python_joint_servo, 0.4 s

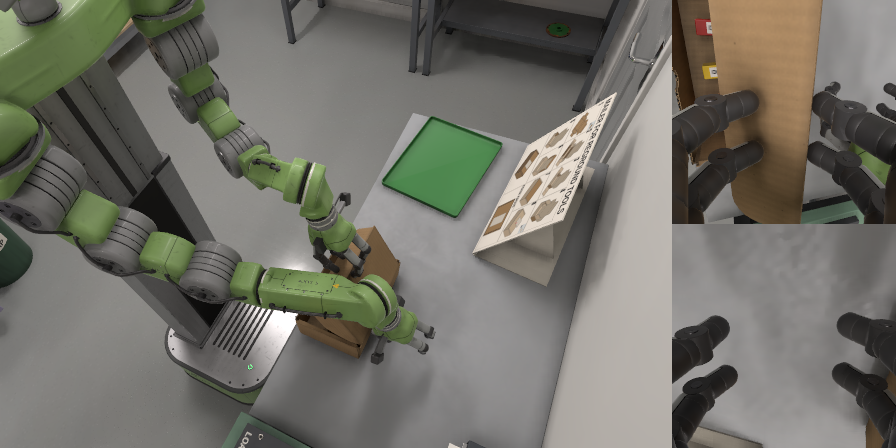R joints -14 26 28 41 160 94 -16, 666 -19 866, 24 20 -95, -97 1 -24, 66, tips 18 -41 146, 18 41 146, -18 41 146, -18 -41 147. L joints -25 -14 70 68 47 -140 -104, 505 30 1004, 27 -1 -96, 96 0 27, 31, tips 19 24 146, 18 -23 146, -18 -21 145, -18 24 145. Torso joints 751. Base. Camera 769 -392 1900, -31 47 -83, 90 44 -9
right.servo_j([-0.239, 0.462, 0.482, 0.709, 2.796, 1.632, -0.277])
right.gripper.move(0.066)
right.move_thumb(0.018, -0.041, 0.146)
right.move_index(0.018, 0.041, 0.146)
right.move_middle(-0.018, 0.041, 0.146)
right.move_ring(-0.018, -0.041, 0.147)
left.servo_j([-0.435, -0.248, 1.218, 1.184, 0.826, -2.441, -1.820])
left.gripper.move(0.031)
left.move_thumb(0.019, 0.024, 0.146)
left.move_index(0.018, -0.023, 0.146)
left.move_middle(-0.018, -0.021, 0.145)
left.move_ring(-0.018, 0.024, 0.145)
torso.move(0.751)
base.move(0.000, 0.000, 0.000)

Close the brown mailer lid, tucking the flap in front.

right.servo_j([-0.286, 0.399, 0.510, 0.759, 2.782, 1.641, -0.232])
right.move_ring(-0.018, -0.041, 0.146)
left.servo_j([-0.500, -0.428, 1.101, 1.418, 0.660, -2.256, -1.894])
left.gripper.move(0.008)
left.move_thumb(0.019, 0.019, 0.145)
left.move_index(0.018, -0.014, 0.144)
left.move_middle(-0.018, -0.015, 0.144)
left.move_ring(-0.018, 0.017, 0.144)
